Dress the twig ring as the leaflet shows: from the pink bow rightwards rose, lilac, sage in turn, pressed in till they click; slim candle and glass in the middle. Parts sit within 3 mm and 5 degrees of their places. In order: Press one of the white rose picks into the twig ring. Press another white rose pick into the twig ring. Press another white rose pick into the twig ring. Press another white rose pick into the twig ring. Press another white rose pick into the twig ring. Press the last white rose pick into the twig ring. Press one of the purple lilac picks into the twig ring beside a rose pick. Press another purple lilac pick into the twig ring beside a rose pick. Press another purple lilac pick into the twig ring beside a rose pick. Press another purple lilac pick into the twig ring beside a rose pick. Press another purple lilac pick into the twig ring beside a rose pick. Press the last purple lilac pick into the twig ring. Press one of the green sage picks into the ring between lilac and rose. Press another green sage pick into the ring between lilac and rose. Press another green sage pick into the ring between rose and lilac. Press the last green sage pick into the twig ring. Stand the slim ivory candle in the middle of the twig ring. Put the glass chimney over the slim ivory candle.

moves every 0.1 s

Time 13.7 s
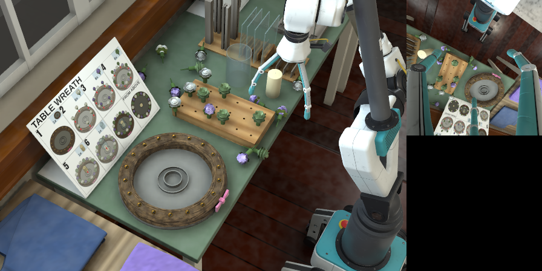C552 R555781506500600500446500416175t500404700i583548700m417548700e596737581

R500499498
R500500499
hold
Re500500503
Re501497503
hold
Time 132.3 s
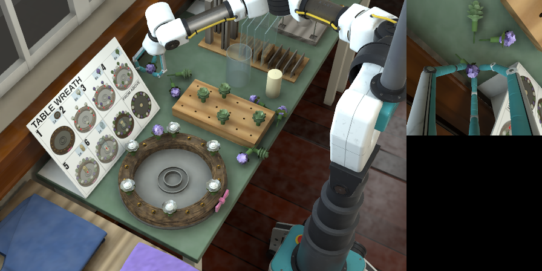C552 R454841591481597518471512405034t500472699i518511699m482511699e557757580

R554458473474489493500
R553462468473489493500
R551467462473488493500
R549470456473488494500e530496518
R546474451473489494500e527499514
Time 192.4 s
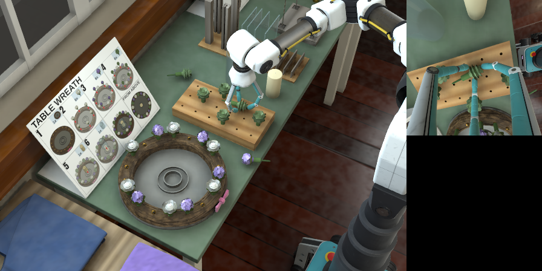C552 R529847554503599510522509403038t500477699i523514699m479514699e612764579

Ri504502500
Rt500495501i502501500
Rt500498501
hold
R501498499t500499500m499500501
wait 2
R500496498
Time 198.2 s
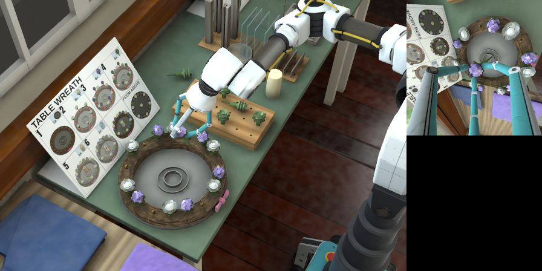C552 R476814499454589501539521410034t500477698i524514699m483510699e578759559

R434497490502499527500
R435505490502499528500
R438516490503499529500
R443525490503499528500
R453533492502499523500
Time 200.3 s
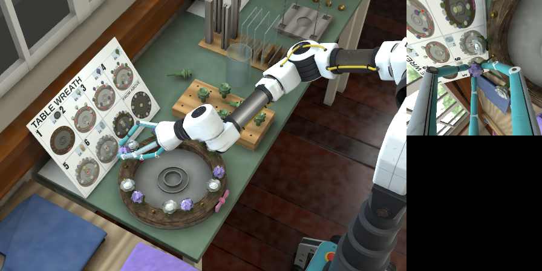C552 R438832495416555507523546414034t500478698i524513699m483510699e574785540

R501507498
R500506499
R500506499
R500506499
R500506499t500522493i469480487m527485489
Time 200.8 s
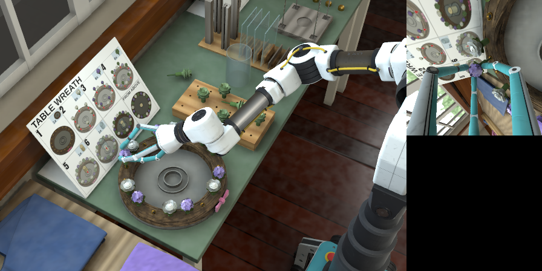C552 R438835494417555506524546414034t500478698i524514699m483510699e574787539

R500506499t500521493i470481488m526486489
R500506499
R500507499
R500507499
R500506499
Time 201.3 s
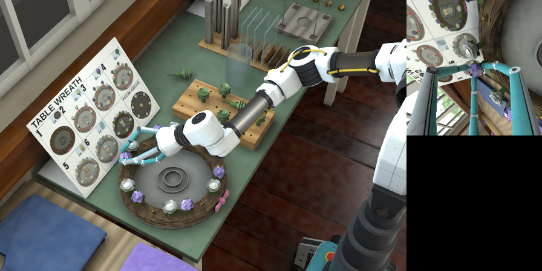C552 R438839495417555506524546414034t500478698i524514699m483510699e575789538

R500506499
R500505499
R500506498t500522493i470480488m527486489
R500507498m528486489
R500509499t500526491i467478485m532484486
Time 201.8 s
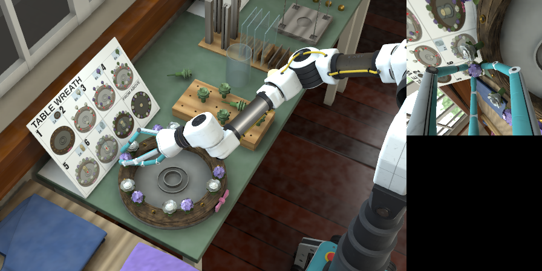C552 R438840494416555507523546415034t500476699i523513698m482508699e575790538

R500511499t500530489i463477483m536483483
R500512499t500533488i461476482m539482482
Rt500532489i462476483m539483482
Ri463476483
Rm540484482
Rt500533487i461478483m540481480
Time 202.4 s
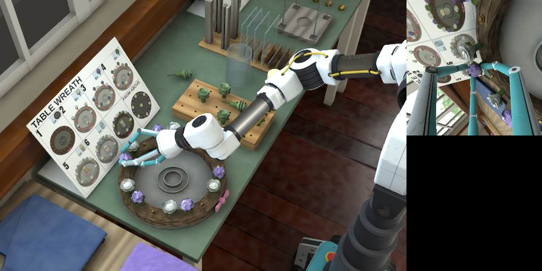C552 R438841494416554507523547415034t500476698i522512698m481507699e575790537

hold
R499500499500500500500
hold
hold
hold
R500499499500500500500
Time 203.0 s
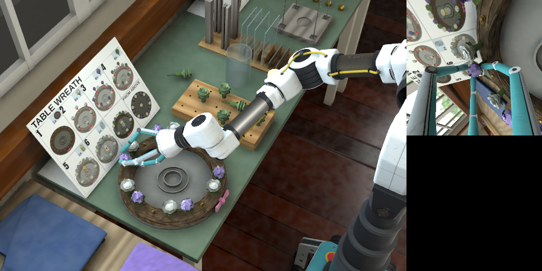C552 R438841495416555507524547415034t500476698i523513698m482507699e575790537

hold
hold
Rt500531489m539479480
R500499499500500500500
hold
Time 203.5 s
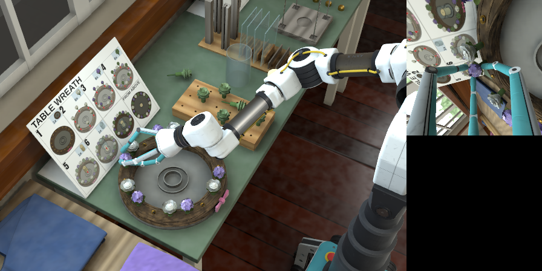C552 R438840495417556506525546415033t500477698i523513698m482508698e574789538

Ri460476481
hold
Rt500530490i461477483m537481482
R501503499t500514496i481489494m519490493
R502509498t500499500i500500501m500500501
R502511498500501501500i501501500m499500500
Rt500499500i502501500m500501500
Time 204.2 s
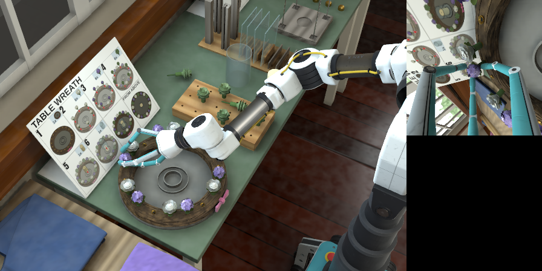C552 R438841494417555507524547415038t500472698i522513698m478507699e575790537

R501508499i503502500m501502499
Rt500502499i503502500m501501499
Ri501500500m502500499
Ri499500500m503500499
R504496498t500503499
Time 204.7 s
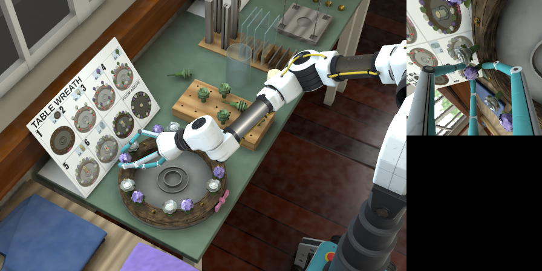C552 R438844495417555507523546415044t500470698i525514698m477510699e575791536

R509492498t500504499m503499499
R517486500499499500500t500505499m503499499
R526479503499499499500i501500500
R538473511498499495500m504496498
R546471522496499490500t500500501m499500500
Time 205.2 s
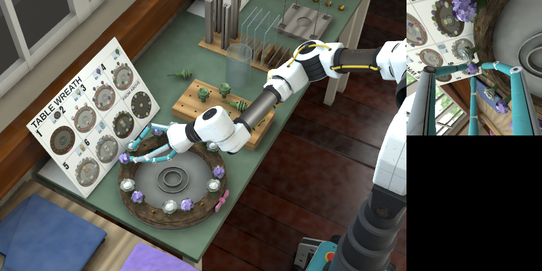C552 R449837497419558505526544414039t500475697i525514698m480509698e580789545

R552472531494498486500t500497501i501501501m494504501
R556474536494497484500t500496502i501501501m494505502
R559477539494497483500t500496501i501501501m496504501
R559480540494498484500
R560484541494498484500i501500500m499501500e543460543
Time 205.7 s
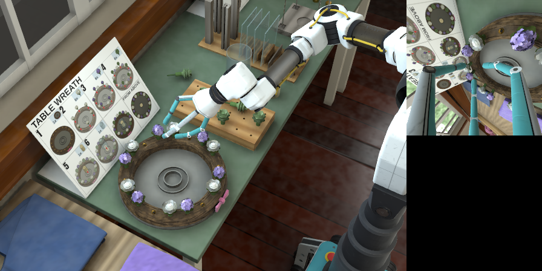C552 R475828513433574496537528411048t500470699i526516699m474515699e595774567

R561487541495498484500
R561489542495498484500
R561492541494498484500
R559495541494498484500
R556499539494498484500
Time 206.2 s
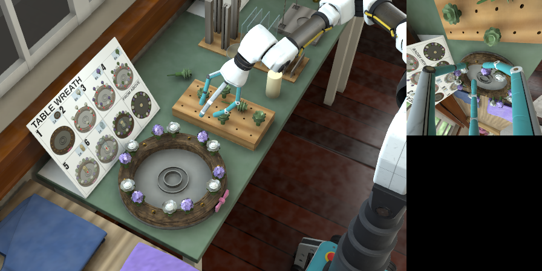C552 R503825531452587488544512411049t500469699i527515699m473515699e616760582

R549503534495498484500
R541508528496499486500
R527512519498499490500
R514515509
R504513502
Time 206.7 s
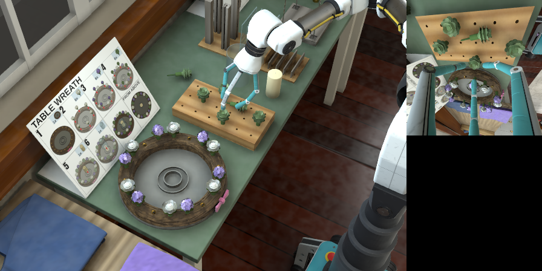C552 R517831540466592483546500411049t500469699i527515699m473515699e628755585

R500508499500500499500
hold
hold
hold
R498505497
R496512496e496502499
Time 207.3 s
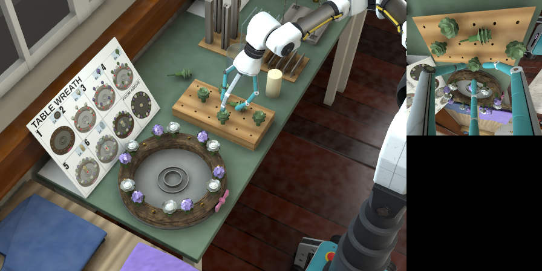C552 R517832540466593482546500411049t500469699i527515699m473515699e627757585

R494518495e494506498
R493518495
R494516495
R496513496t500502500i498499500m503499500
R498508497t500504500i496498500m504498500
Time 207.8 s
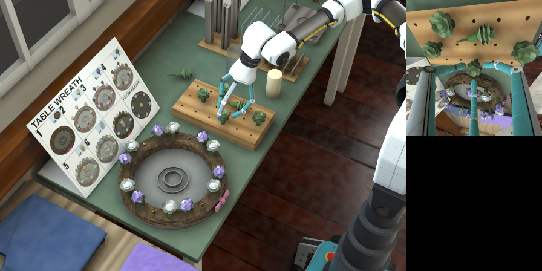C552 R514840539467593482546500411048t500470699i527515699m474515699e624760584

Rm504498500
Rt500504500i496498500m504498500
Rt500504500i496498500m504498500
Rt500504500i496498500m501500500
Rt500501500i499499500m501499500
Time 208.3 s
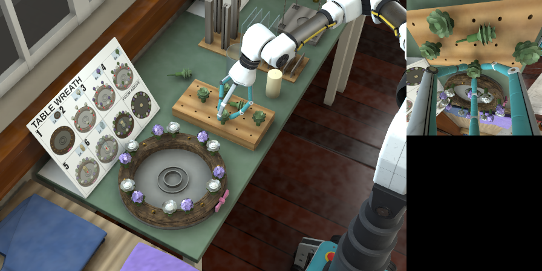C552 R514841539466593482546500411039t500475699i522513700m478513700e623760583

Rt500506498i491495497m510494497
Rt500513496i484490494m519489493
Rt500512496m517490494
hold
Rt500511497
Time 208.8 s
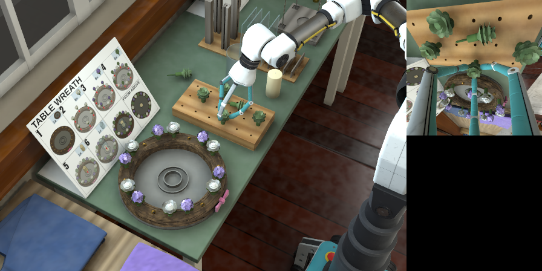C552 R514841539466593482546500411035t500476698i520512699m479513699e623760584

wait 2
R500497499
R500486499
R500473499
R498459497
R493452494500499499500
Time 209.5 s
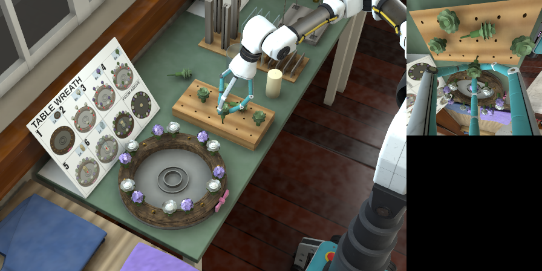C552 R514834539466592482546500411035t500476698i520512699m479513699e624757584

R477451486501496499500
R461457476501492499500e456479489
R446470467500490500500e442485481
R441486463500490500500
R449507468500491500500
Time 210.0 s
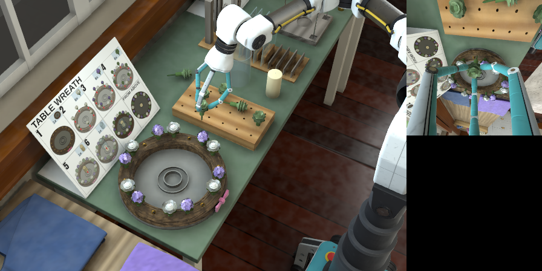C552 R494818527469593479557500418035t500476698i520512699m479513699e604750578

R462521476500493500500
R479527486t500512497i484491495m516489494
R491525493t500511497i485491495m515489495
R498515498
hold
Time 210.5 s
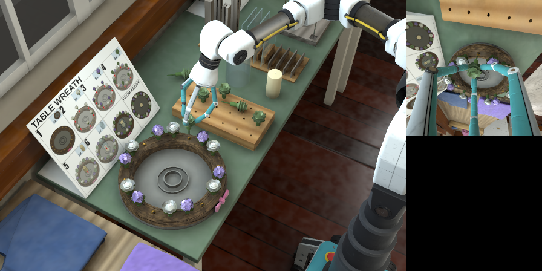C552 R486828523471593477560499420035t500476698i520512699m479512699e594755572

R501501499
hold
hold
Rt500514496i483489494m519488493
R500501499t500522493i473483489m529482488
R500503499499500500500t500523493i471482488m531481487
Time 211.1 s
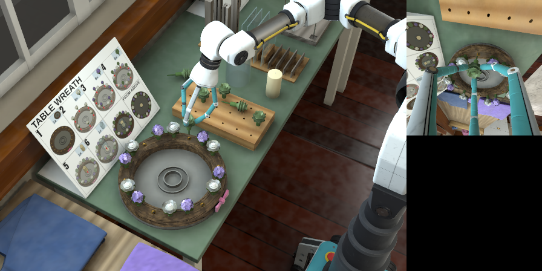C552 R487828523470593477560500420035t500476698i520512699m479512699e594755572

R501505499498500500500
R501506499497500500500
R501506499
R500506499
R500506499
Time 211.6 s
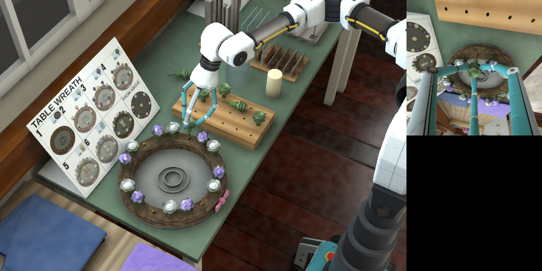C552 R487831523470592474560497420034t500477698i520512699m480512699e595758572

R500506498
R500506499
R500506499
R501506499
R501506499
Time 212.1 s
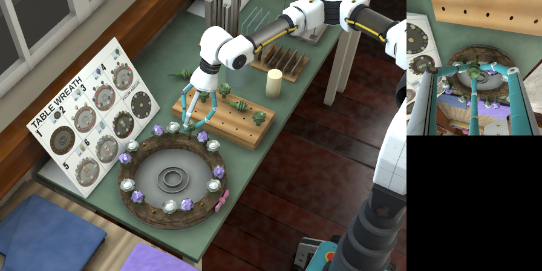C552 R487834523471592474560497420034t500477698i519512699m480512699e594759572

R500506499
R500506499
R500506498
R501506498
R501506499
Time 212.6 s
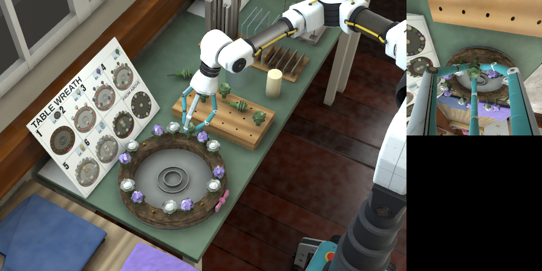C552 R487838523471592474560497420034t500477698i519512699m480512699e594761571

R500506499e498500499
R500506499
R500505499
R501506499
R501508499t500526491i468480485m535479484
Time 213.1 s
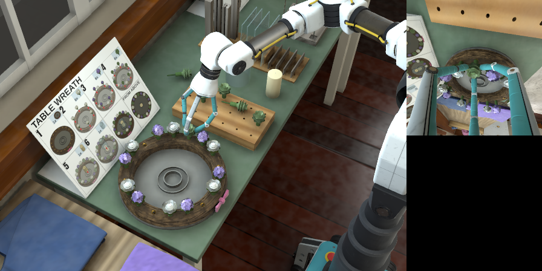C552 R486840523470592474560497420034t500477698i519512698m479512699e594761571

R500510499t500530489i464477482m539476481
R500512499t500533487i461475480m543474478
hold
Ri461476480m544476478
R500500499
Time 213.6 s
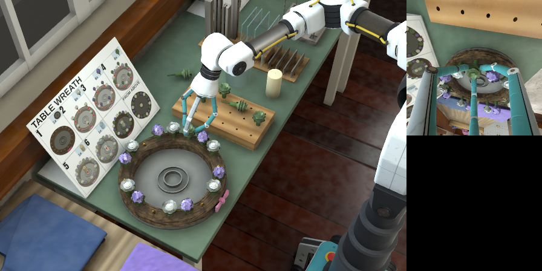C552 R486840523470592474561497420033t500478698i518512697m478512699e594762571

hold
hold
hold
hold
hold
R500499499500500500500
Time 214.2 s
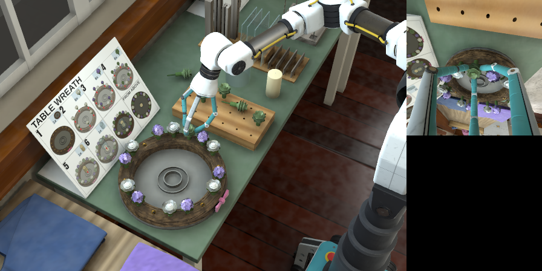C552 R486840523470592474560497420033t500478697i518513698m479512699e594761571

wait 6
Rt500532488i461475480m543475479
Rt500525492i469481487m533480486
R501500498t500508498i489493497m512493497
R501500498501500500500t500499500i501500500m500501500
Rt500499500i501500500m499501500
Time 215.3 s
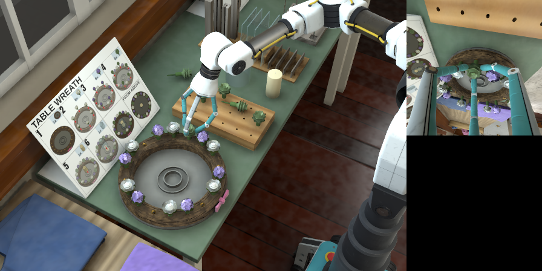C552 R487840523470592474560497420037t500476698i519514698m477513699e594761571

Rt500499500i501501500m499501500
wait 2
Ri500500499
R501498499
R504489501t500501499
R507477507501501500500
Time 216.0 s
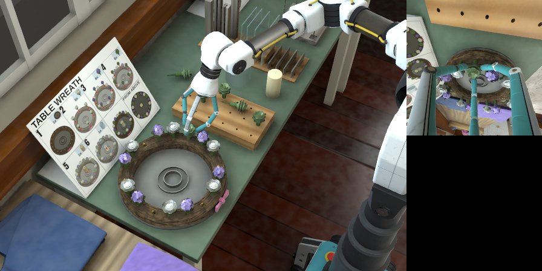C552 R487839523471592474560497420039t500475698i520514697m476514699e595761572

R512464519501505500500
R518458532501509499500t500497501i504502501m498501500
R523462548501513499500t500495502i505502502m497502500
R525472559502516499500t500495502i505501502e539481521
R526486565502518499500t500497501i503500501
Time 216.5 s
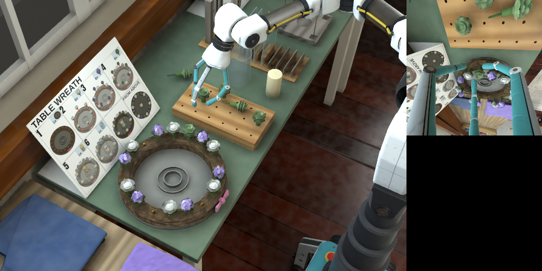C552 R496824542467593482546499411047t500471699i525516699m473515699e606753579

R525496564502517500500t500498500i502500500
R521508555502515500500
R515516543502513500500t500499500
R507521525501508500500
R500520511
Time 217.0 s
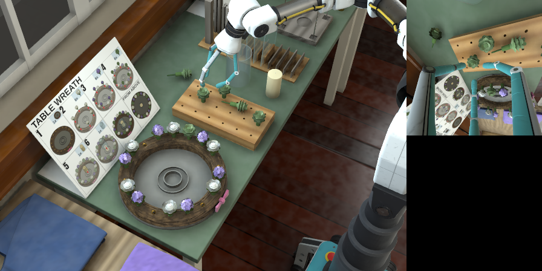C552 R503828563464593490528500404049t500469699i527516699m473516699e619754584

R498513502
hold
hold
R500499499
hold
R499500499500501500500
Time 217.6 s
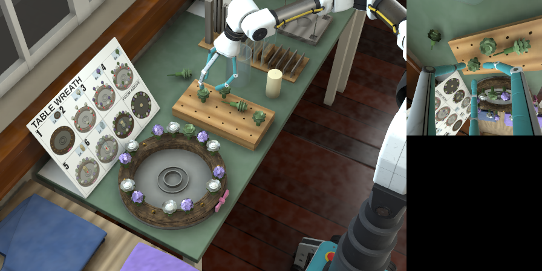C552 R502832564464593490527500404049t500469699i527516699m473516699e619755583

R497505498
R494512497
R492518497
R492519497
R493517496
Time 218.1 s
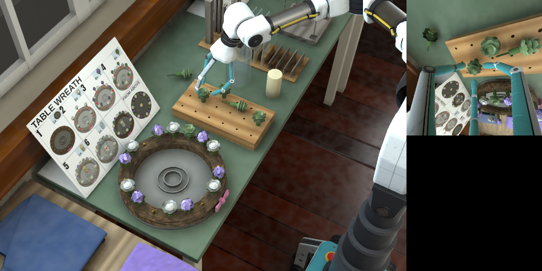C552 R499839564464593490527500404049t500469699i527516699m473516699e616758582

R495513497500501501500t500502500i498498500m502499500
Rt500504500i496497500m504498500
hold
Rt500504500i496498500m504497500
Rt500504500i496498500m504497500
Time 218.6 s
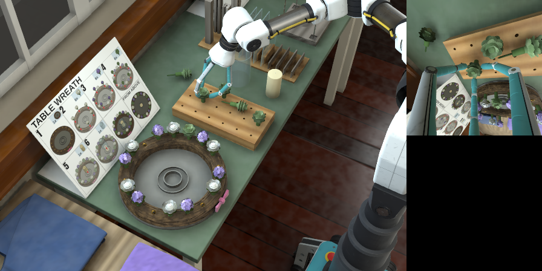C552 R498841563464593490526500403040t500473699i523513699m477513699e615760581

Rt500504500i496498500m504498500
Rt500502500i496498499m504498499
Rt500509497i488492496m513493496
Rt500516495i480487492m521488492
Rt500517494i478486491m522487491
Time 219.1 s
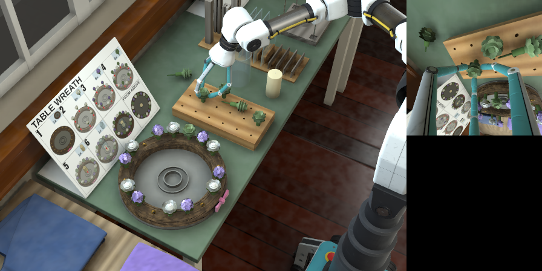C552 R498841563463593490526500403035t500476699i521512699m480512699e615760581

Rt500516495m521487492
R500499499
hold
hold
R500497499
R500487499e500490502
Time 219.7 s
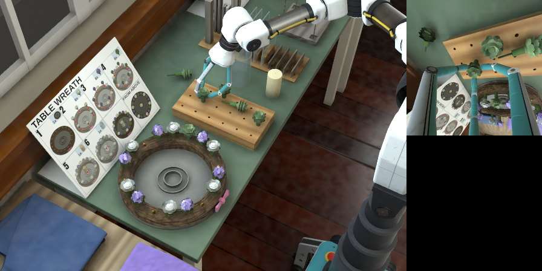C552 R498841563464593490526500403035t500476698i520512699m480512699e615760581

R500474498e501485503
R499461496
R495455492500502500500
R483455481500506499500
R470459468500510499500
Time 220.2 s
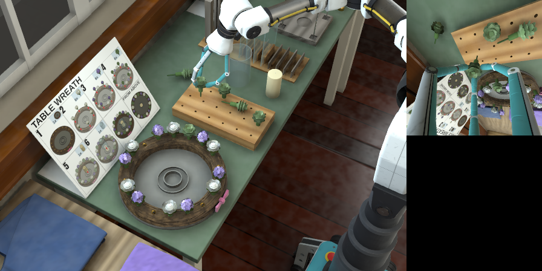C552 R494824560463593492522500402035t500476698i520512699m480512699e613753582

R458465455501513499500
R451471448501515499500e444489473
R447476444501516499500e438489465
R446481442500516500500e437490459
R445486442500515501500e438493453
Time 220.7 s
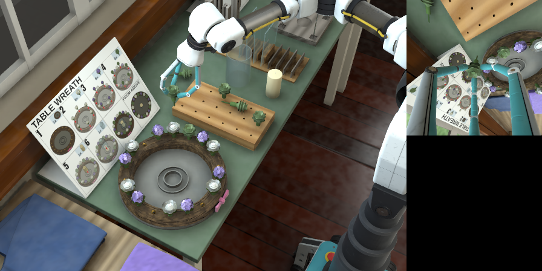C552 R472814538464593500499500400035t500476698i520512699m480512699e588748569

R446491442500515501500i479485492m521488493
R449501445501515501500
R455513451501515501500
R468528464501511502500
R481537479
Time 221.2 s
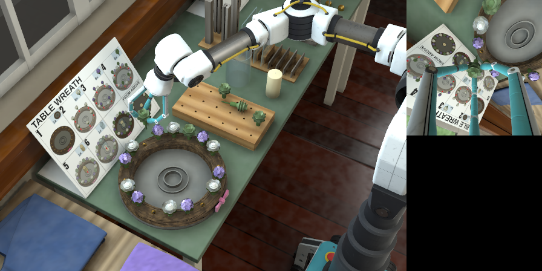C552 R453817519464593508479500402034t500476698i521512699m481512699e565749545

R492536491
R498528497e498514494
R500516499
hold
hold
